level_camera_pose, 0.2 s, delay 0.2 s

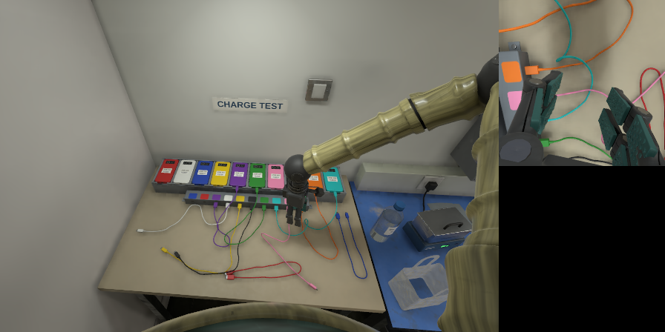R 175 755 509, 11 99 -5, -42 1 -91, 60. Base. Camera 1675, 0 70 71, 100 0 0
R544689377511599495458501409060 B500500500

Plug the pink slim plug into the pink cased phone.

R545690366511599503534499406060
